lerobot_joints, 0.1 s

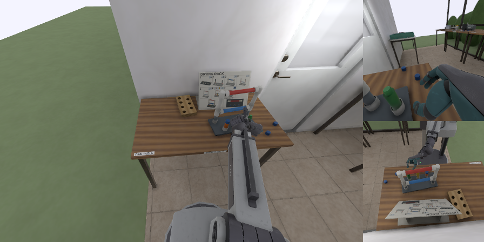R joints 8 84 22 -51 -61 132, 648 -219 104, 64 -20 -74, -31 -95 -1, 42, tips 15 19 122, 24 76 123, 6 76 123, -8 32 78, -18 32 70. Torso joints 561. Base. Camera 32 180 776, 67 8 -74, 12 -99 0
{"j1.pos": 8.0, "j2.pos": 83.7, "j3.pos": 21.6, "j4.pos": -51.2, "j5.pos": -60.8, "j6.pos": 132.0, "grip.pos": 45, "thumb_x.pos": 15.1, "thumb_y.pos": 19.2, "thumb_z.pos": 121.9, "index_x.pos": 24.0, "index_y.pos": 75.7, "index_z.pos": 123.0, "middle_x.pos": 6.0, "middle_y.pos": 75.9, "middle_z.pos": 122.8, "ring_x.pos": -8.4, "ring_y.pos": 31.7, "ring_z.pos": 78.3, "little_x.pos": -18.2, "little_y.pos": 32.4, "little_z.pos": 70.2, "t1.pos": 561.4, "forward.pos": 0.0, "left.pos": 0.0, "turn_left.pos": 0.0}

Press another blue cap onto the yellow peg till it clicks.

{"j1.pos": 13.2, "j2.pos": 81.4, "j3.pos": 35.9, "j4.pos": -51.8, "j5.pos": -55.3, "j6.pos": 131.3, "grip.pos": 45, "thumb_x.pos": 15.5, "thumb_y.pos": 18.9, "thumb_z.pos": 122.0, "index_x.pos": 24.1, "index_y.pos": 75.8, "index_z.pos": 123.0, "middle_x.pos": 6.4, "middle_y.pos": 76.3, "middle_z.pos": 122.6, "ring_x.pos": -8.4, "ring_y.pos": 31.5, "ring_z.pos": 78.0, "little_x.pos": -17.9, "little_y.pos": 32.7, "little_z.pos": 69.9, "t1.pos": 561.4, "forward.pos": 0.0, "left.pos": 0.0, "turn_left.pos": 0.0}
